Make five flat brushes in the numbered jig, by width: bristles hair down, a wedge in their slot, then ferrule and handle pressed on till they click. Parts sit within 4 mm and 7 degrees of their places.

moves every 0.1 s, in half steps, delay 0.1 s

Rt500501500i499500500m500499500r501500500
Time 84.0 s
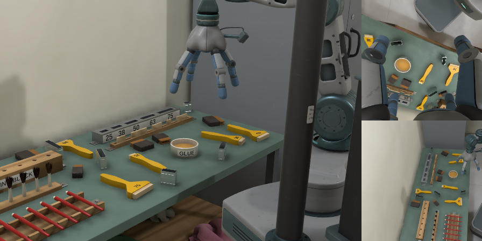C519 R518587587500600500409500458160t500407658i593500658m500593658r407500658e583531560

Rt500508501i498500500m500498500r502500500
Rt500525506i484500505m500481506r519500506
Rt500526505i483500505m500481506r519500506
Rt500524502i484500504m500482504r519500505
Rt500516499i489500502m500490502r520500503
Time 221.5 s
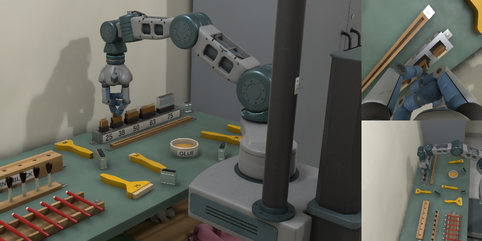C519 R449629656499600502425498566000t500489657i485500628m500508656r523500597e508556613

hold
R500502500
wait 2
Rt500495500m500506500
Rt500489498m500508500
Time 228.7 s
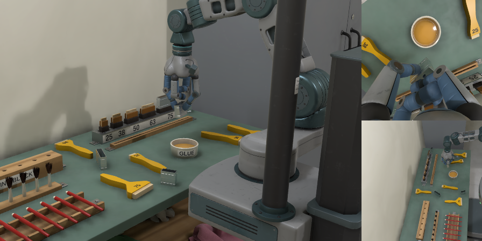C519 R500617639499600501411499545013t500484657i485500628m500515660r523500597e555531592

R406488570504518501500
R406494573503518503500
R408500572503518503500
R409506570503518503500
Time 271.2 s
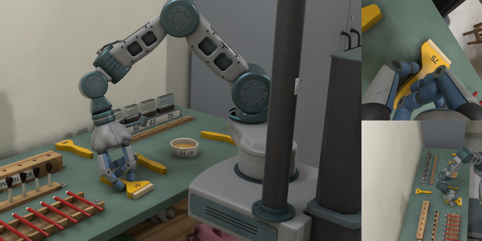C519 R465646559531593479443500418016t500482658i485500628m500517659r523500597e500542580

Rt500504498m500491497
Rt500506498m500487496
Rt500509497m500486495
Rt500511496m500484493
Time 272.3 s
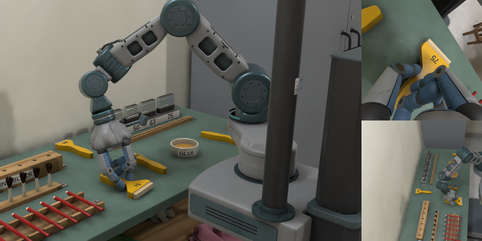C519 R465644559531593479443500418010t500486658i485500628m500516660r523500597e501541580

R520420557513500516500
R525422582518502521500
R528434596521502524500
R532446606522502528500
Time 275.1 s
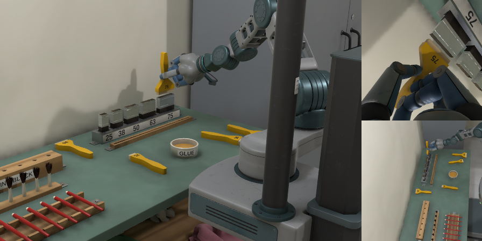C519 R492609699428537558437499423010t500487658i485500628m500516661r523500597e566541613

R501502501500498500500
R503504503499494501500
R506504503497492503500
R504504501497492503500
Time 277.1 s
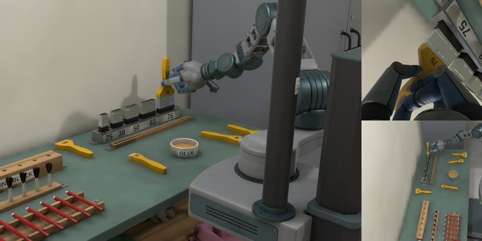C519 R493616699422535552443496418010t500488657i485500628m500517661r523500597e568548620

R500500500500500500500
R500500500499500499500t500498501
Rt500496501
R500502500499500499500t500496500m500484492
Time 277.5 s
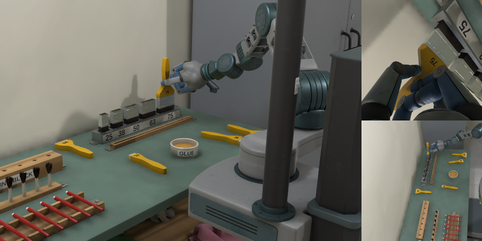C519 R492616699422535552443496418011t500486658i485500628m500516660r523500597e568548619

Rm500489495
Rt500505497m500492496
Rt500509496m500493496
hold
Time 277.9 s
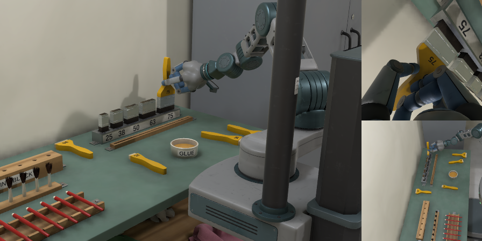C519 R492616699422536552443495418012t500482658i485500628m500513659r523500597e568548619

hold
hold
hold
hold
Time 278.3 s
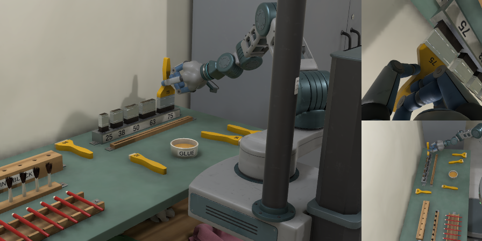C519 R492616699423536552443495418012t500484657i485500628m500515659r523500597e568548619

hold
R500504497499500499500
R500508497
R500512500
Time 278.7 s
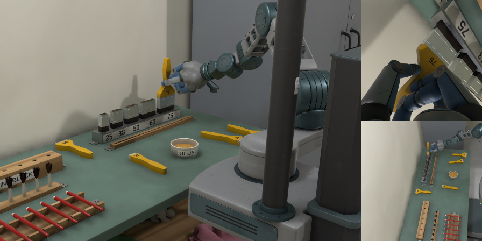C519 R492616699423536552443495418012t500484657i485500628m500515659r523500597e568548619

R500516500t500503500
R500520500t500505501m500492496
R500524500t500506500m500493496
R499528499t500508499
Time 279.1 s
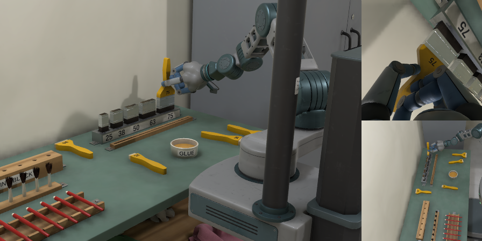C519 R493616699423535552443496418012t500484658i485500628m500515660r523500597e568548620

R499502501500500500500t500508497m500493496
R499500499496500499500t500507496
hold
hold
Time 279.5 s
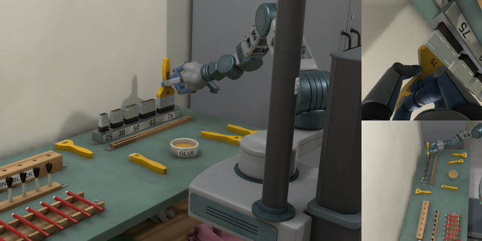C519 R493616700423535553442495419012t500488658i485500628m500518660r523500597e568548620

hold
hold
hold
hold
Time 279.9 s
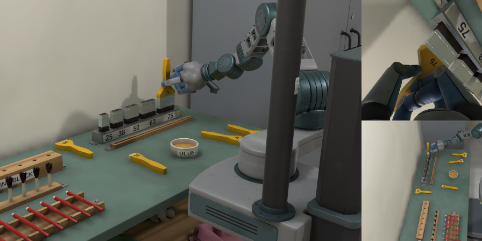C519 R493616700423536553442495418012t500487658i485500628m500518660r523500597e568548620

hold
hold
R497502497499498499500t500496500m500496498
Rt500489498m500508500
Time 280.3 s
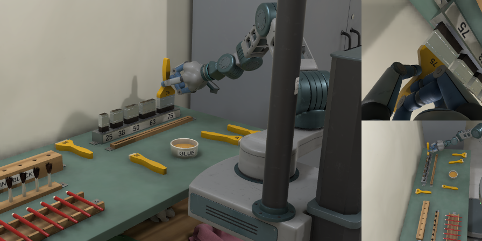C519 R493616700423536553442495418012t500487658i485500628m500518660r523500597e568548620

hold
Rt500490497m500508499
Rt500495501m500505500
Rt500500502m500502499
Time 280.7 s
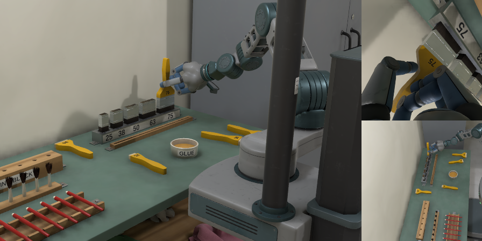C519 R493617699423537552443495418031t500475655i485500628m500525659r523500597e568548620

Rt500503502m500500499
hold
hold
hold
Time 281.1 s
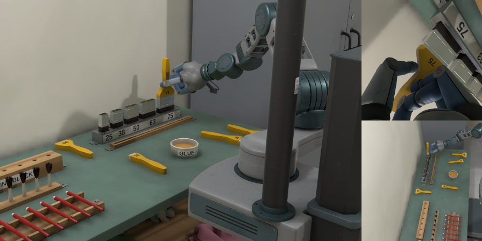C519 R492617699423537552443495418030t500477658i485500628m500526658r523500597e568548620

hold
hold
hold
R516492482
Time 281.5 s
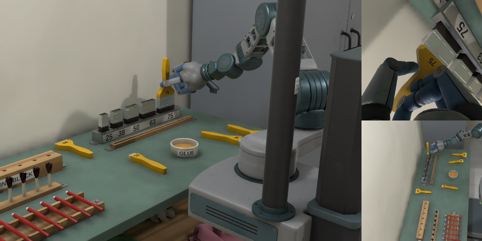C519 R492617699423536552443495418029t500477658i485500628m500526658r523500597e568548620

R536484465499500499500
R564480451489500486500
R582484444479500470500
R594488441466500455500
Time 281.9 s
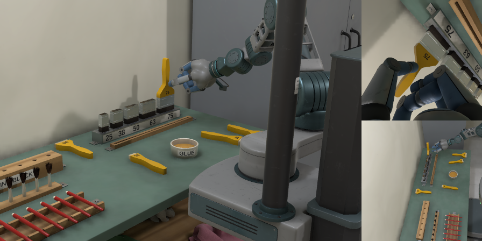C519 R500614693424541551442495418029t500477658i485500628m500526658r523500597e573542613

R604496443456500445500
R608504444451500436500
R608510447448502430500
R606516448447502426500
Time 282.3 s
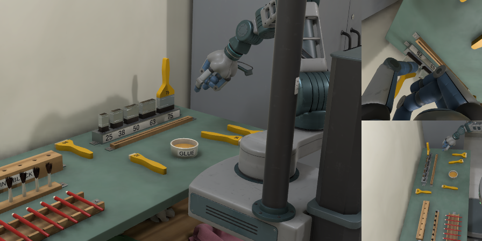C519 R525615679452582531440494420029t500477658i485500628m500526658r523500597e578530600

R605526452447502426500
R601540454448502428500
R592552457451504430500
R574566461458504440500
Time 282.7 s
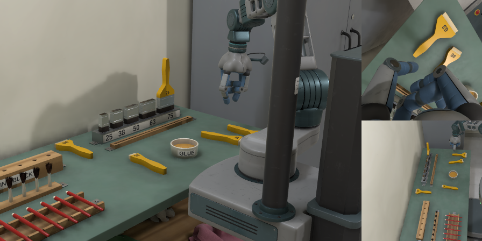C519 R549622668500600496436497423029t500478658i485500628m500526658r523500597e570531604

R554576469466502455500
R534568480480500472500e456546549
R514552492493500484500e477534528
R506528497499500493500
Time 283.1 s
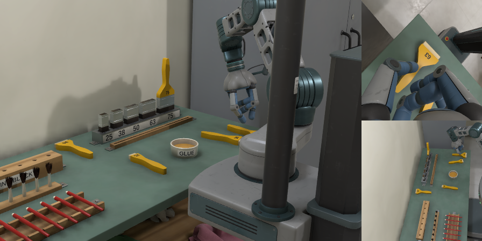C519 R560636662526594476434499425029t500478658i485500628m500526658r523500597e558540617

hold
hold
hold
R500508500
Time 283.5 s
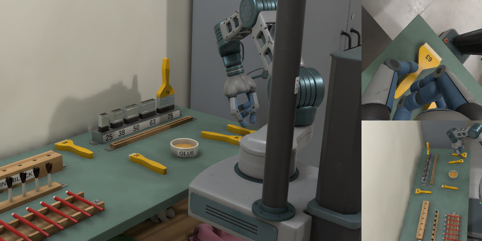C519 R560638662528593476434500425029t500478658i485500628m500526658r523500597e557542618

R499518501
R500528503499500499500
R500532500
R500528500
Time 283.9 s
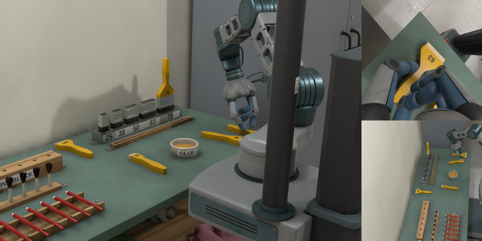C519 R560643662529593475434500425029t500478658i485500628m500526658r523500597e556544620

R500518500
R500508500
hold
hold
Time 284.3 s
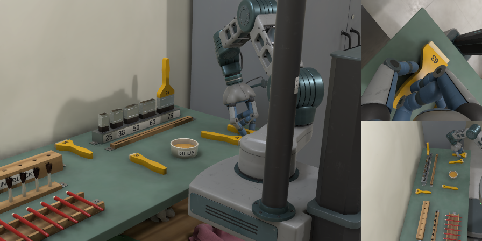C519 R560646662529593475434500425029t500478658i485500628m500526658r523500597e556545621

R500500500
Rt500509500m500492501
hold
Rm500492501
Rm500491499
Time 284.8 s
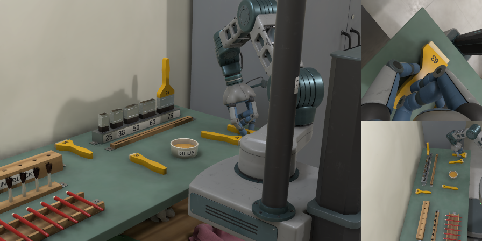C519 R560646662529593476434500425018t500484658i485500628m500521659r523500597e556545621

Rm500490498
Rt500502499m500488497
Rt500503498m500487495
Rt500505498m500484493
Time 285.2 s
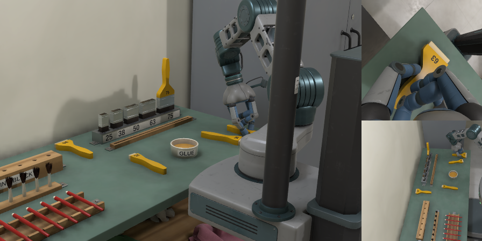C519 R560646662529593476434500425012t500484658i485500628m500515660r523500597e556545621

Rt500508497m500484492
Rt500511495m500485492
Rt500513494m500487493
hold
hold
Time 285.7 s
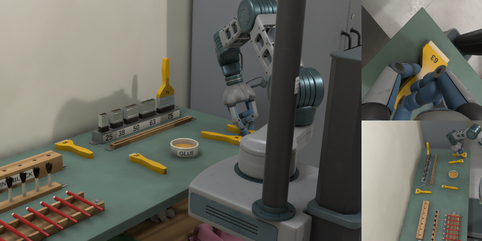C519 R560646662529593476434500425011t500484658i485500628m500514660r523500597e556545621

R499480499
R496456499501500501500
R484432501507500507500
R467418504514500514500
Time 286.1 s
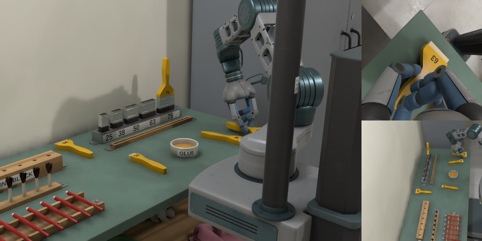C519 R560643662528593476434500425011t500486658i485500628m500515660r523500597e556543620

R448414507521500524500
R429420508528500534500
R418432511534500540500
R408442512537500545500e547470434
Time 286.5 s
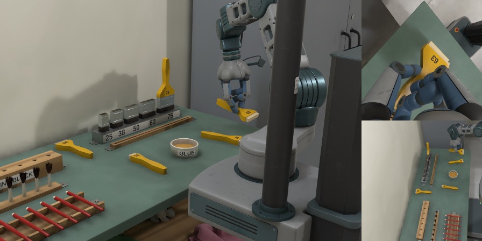C519 R548625664512599491435501424011t500486658i485500628m500516660r523500597e563532607

R398452514539500548500e541480439
R398460514539500551500
R394468515539500551500
R391474518541500550500
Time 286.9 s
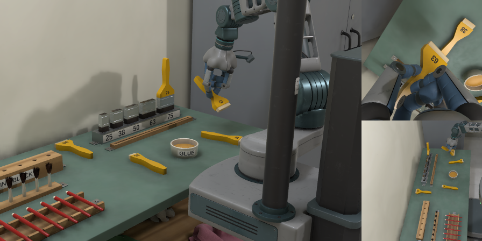C519 R527614667480596519434501425011t500486658i485500628m500516660r523500597e571527594

R391480521541500550500
R391486521541498550500
R391492524541500550500
R394498526539500545500
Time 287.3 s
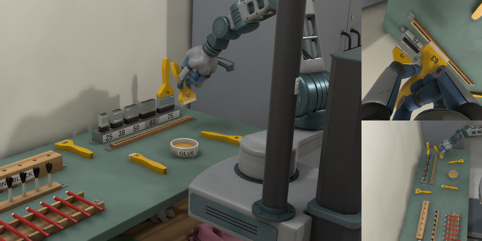C519 R503609672449574544435500424011t500486658i485500628m500516660r523500597e571526590

R402504526534500540500
R415510528527500533500
R436512524518500521500
R459514521511500511500
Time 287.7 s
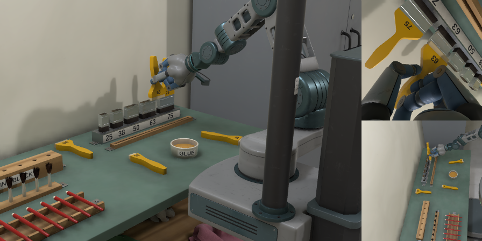C519 R482608678432544558435500424011t500486658i485500628m500516660r523500597e561532599

R480508511506502506500
hold
R499500499
hold
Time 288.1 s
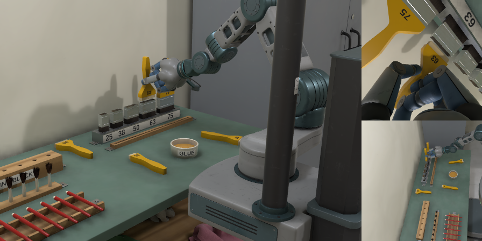C519 R476609680430538561435500424011t500486658i485500628m500516660r523500597e556535602

hold
hold
R501502501499498501500
R503504506499496501500
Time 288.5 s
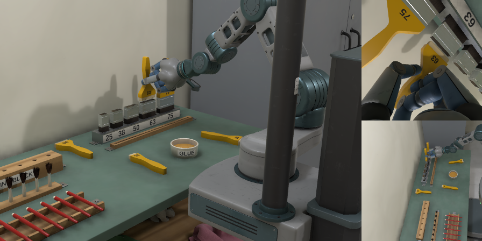C519 R476610680430538561435500424011t500486658i485500628m500516660r523500597e556535602

R504504507499494504500
R504506507499494504500
R504508504497494503500
R501508501
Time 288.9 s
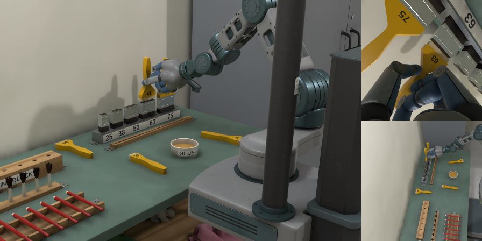C519 R477611682427537558437498422011t500486658i485500628m500516660r523500597e557537605

R501510501
R500510500
R500512500
R500512500e500512503
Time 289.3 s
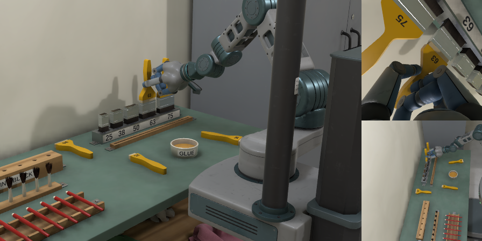C519 R477612682426537556439497421011t500486658i485500628m500516660r523500597e558538607

R500512500
R501510499
R500512500
R500516500
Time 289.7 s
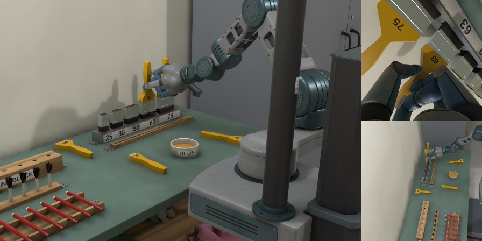C519 R477614682426536556439497421011t500486658i485500628m500516660r523500597e558540607

R500520500
R500524500
R500524500
R501524499499500499500
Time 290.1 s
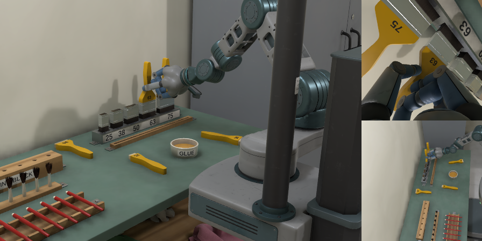C519 R477616682426536557439497421010t500487658i485500628m500516660r523500597e557541608

R501528499t500499500m500494497
R499532499m500492495
R500534500t500499500m500490494
R499502501500500500500m500487493
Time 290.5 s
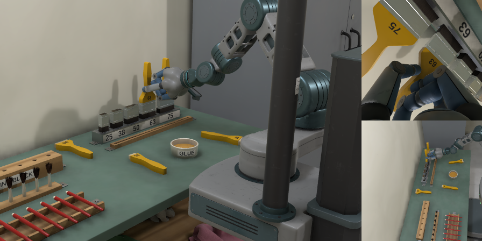C519 R477617682425534557439497421012t500486658i485500628m500516660r523500597e557542609

R501500501497500497500t500503500m500483492
Rt500505499m500483492
hold
hold
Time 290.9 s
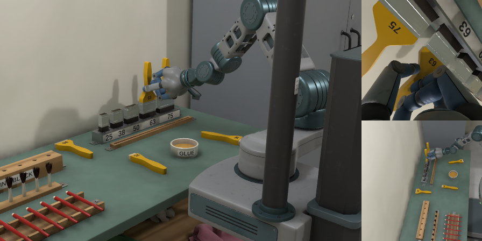C519 R477616682425535557439497421012t500483659i485500628m500514659r523500597e557542609

hold
hold
R501506499497500497500t500495500m500507501
Rt500489498m500508500
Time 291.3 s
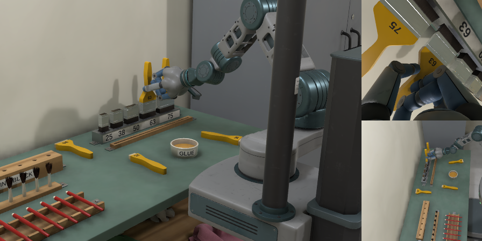C519 R477616682426535557439497421012t500483659i485500628m500514659r523500597e557542609

hold
Rt500487498m500508499
Rt500494501m500507500
Rt500499502m500501500
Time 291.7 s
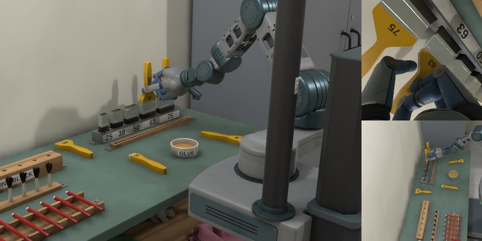C519 R477617682426537556438497421032t500472657i485500628m500523659r523500597e557541609

Rt500504501m500497500
Rm500496499
Rt500503499
hold
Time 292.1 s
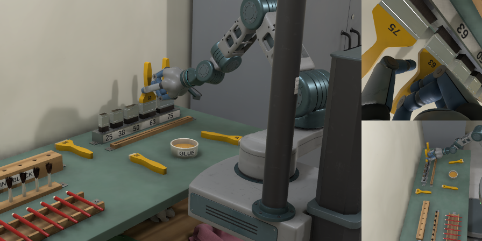C519 R477617682426537556438497421032t500472658i485500628m500523658r523500597e557541609

hold
R517494483
R538486468499500499500
R561480454494498486500
R577484447485496467500
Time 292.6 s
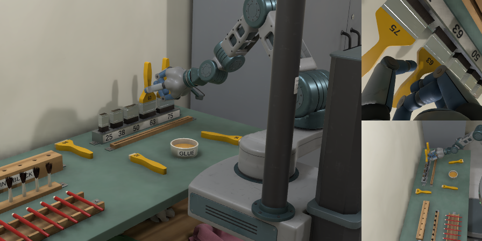C519 R481616679426537556438497421030t500473658i485500628m500522658r523500597e560539606

R589490445472496449500
R598496445464496435500
R602504450459494428500
R599510452457492425500
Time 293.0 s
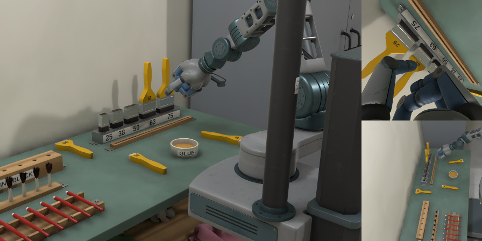C519 R500615667442568546440503420030t500473658i485500628m500522658r523500597e570527591

R595518457455492423500
R594526458454492422500
R589538459451490425500
R582552461451490430500
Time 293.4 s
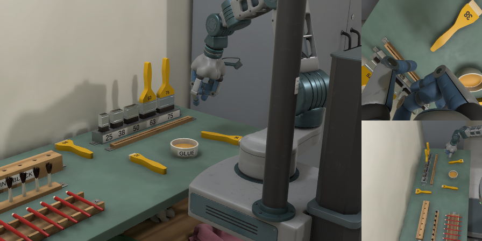C519 R522619656487598517448508415030t500473658i485500628m500522658r523500597e566525591

R567566468459492442500e420544570
R550572473469496455500
R531564483480498472500
R511550494492498486500
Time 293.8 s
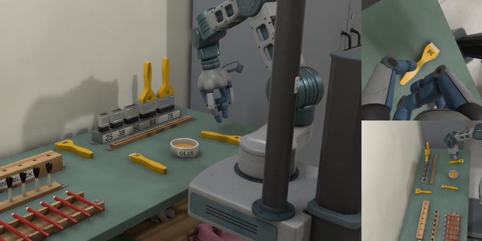C519 R538632649527595488455501411030t500473658i485500628m500522658r523500597e552533604

R504526499
R501508499
hold
hold
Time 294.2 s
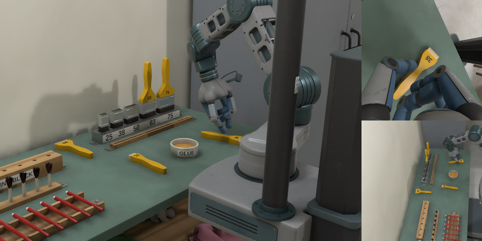C519 R539638648533593484456501410030t500473658i485500628m500522658r523500597e547536608

Rt500503500m500502500
hold
Rt500502500
hold
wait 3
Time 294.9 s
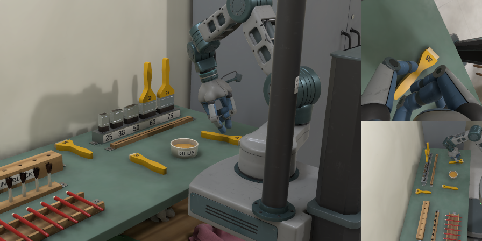C519 R539639648533593485456501410029t500476658i485500628m500524658r523500597e547536608

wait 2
R499508501
R496518501499500499500
R494526503
R497530503
R499526501
